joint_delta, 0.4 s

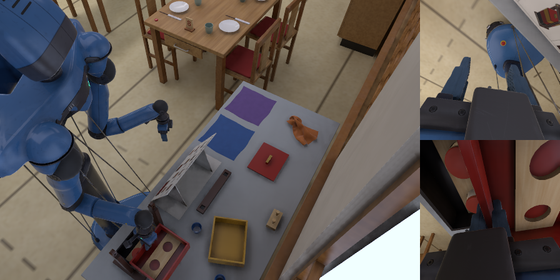R joints 11 -24 119 -12 -98 -73, 263 -297 136, -9 -18 -98, 87 -49 1, 12. L joints 22 -24 130 0 -106 -21, 267 290 191, 0 0 -100, 1 -100 0, 60. Torso joints 844. Base. Camera 583 -676 1531, -4 58 -82, 100 7 0

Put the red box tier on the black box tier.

R476458527501514527488 L501500500500500499500 B500500500
